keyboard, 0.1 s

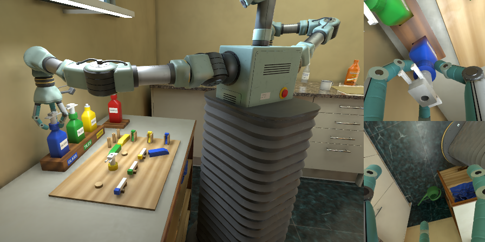R 492 182 1309, 0 100 0, -86 0 -51, 142, tips 0 -82 147, 71 41 147, -71 41 147. L -487 318 762, 0 100 0, 99 0 -12, 39, tips 0 27 146, 24 -14 147, -24 -14 146. Base. Camera 494, 1 36 93, 100 -2 0

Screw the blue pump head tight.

L> x8 thumb 0 -2 0 index -3 1 0 middle 1 1 1
